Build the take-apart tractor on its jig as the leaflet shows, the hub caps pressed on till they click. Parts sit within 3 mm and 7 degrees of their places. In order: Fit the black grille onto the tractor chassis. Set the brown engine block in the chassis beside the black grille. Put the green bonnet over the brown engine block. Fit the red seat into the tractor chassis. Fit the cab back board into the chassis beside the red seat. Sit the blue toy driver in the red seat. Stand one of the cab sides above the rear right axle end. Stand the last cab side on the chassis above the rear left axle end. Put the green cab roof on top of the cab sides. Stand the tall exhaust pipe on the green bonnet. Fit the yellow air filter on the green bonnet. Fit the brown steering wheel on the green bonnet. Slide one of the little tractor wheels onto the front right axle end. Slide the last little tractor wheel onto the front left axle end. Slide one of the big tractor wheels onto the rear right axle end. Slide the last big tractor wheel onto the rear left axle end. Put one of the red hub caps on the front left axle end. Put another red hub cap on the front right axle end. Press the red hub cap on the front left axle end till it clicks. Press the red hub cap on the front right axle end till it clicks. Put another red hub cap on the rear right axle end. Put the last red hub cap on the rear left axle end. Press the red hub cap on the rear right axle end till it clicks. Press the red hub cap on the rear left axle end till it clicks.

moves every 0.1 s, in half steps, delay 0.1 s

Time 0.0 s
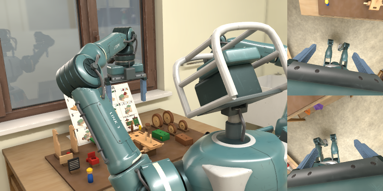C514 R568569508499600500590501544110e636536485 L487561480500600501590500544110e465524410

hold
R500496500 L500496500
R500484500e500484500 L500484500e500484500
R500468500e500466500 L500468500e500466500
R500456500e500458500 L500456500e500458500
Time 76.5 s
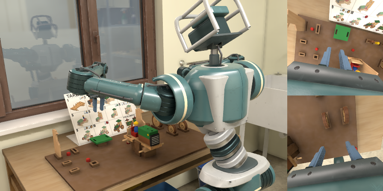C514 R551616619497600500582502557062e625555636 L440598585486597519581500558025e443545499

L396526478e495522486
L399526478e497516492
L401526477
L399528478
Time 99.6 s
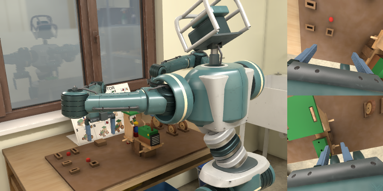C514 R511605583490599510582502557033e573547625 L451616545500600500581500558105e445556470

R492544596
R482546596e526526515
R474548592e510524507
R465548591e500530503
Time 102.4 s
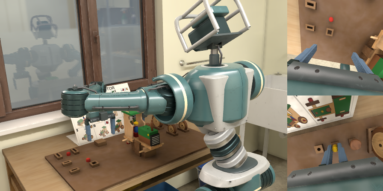C514 R490646644490599512582501557015e567574622 L451616545500600500581500558105e445555470

hold
R500496500
R500482500
R500464500e505474506
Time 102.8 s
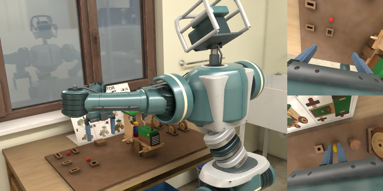C514 R490645644490599512582501557014e567574623 L451616545500600500581500558105e445555470

R500452500
R505446496
R520446473497500502500
R532446446495500506500
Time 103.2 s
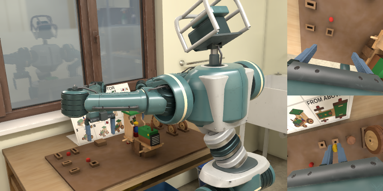C514 R491634642490599512582502557014e569568624 L451616545500600500581500558105e445555470

R545450429493500508500e566466535
R551452417492500509500e567468530
R550454410491500512500e559472523
R547456405491500512500
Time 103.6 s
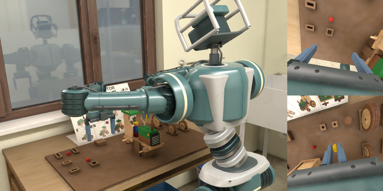C514 R501623626482598507582511557014e582561632 L451616545500600500581500558105e445555470

R539460401490500510500
R526464398490500510500
R512470392491500512500
R501474387491500512500e477488492
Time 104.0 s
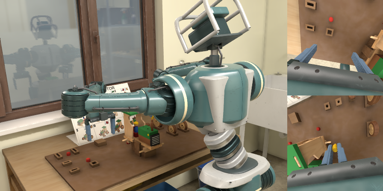C514 R508614605474597500580522556014e591557634 L451616545500600500581500558105e445556470

R489480388490500510500e460490487
R482486392493500510500e450494483
R476490401493500510500e447498479
R474492415493498508500
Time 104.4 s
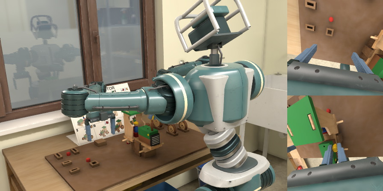C514 R505610580466594495578531554014e583555632 L451616545500600500581500558105e445555470

R481496437495498506500
R487498460496500505500
R494498482
hold
